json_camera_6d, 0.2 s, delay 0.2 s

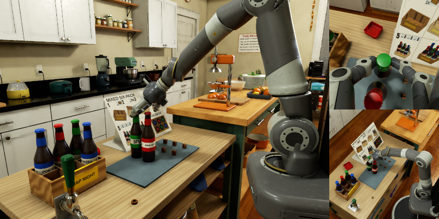R -125 13 1035, -64 63 45, 42 -21 89, 24, tips 0 -26 176, 30 121 161, 0 21 179, -30 125 157. Base. Camera 475, -1 -97 -23
{"arm": {"position": [-0.125, 0.013, 1.035], "rotation": [-0.647, -0.752, 0.126, 0.416, -0.209, 0.885], "gripper": 0.024, "thumb": [0.000, -0.026, 0.176], "index": [0.030, 0.121, 0.161], "middle": [0.000, 0.021, 0.179], "ring": [-0.030, 0.125, 0.157]}, "base": [0.000, 0.000, 0.000]}

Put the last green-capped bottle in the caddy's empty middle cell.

{"arm": {"position": [-0.125, 0.006, 1.034], "rotation": [-0.647, -0.752, 0.127, 0.416, -0.208, 0.885], "gripper": 0.005, "thumb": [0.000, -0.004, 0.167], "index": [0.030, 0.112, 0.167], "middle": [0.000, -0.012, 0.162], "ring": [-0.030, 0.115, 0.165]}, "base": [0.000, 0.000, 0.000]}
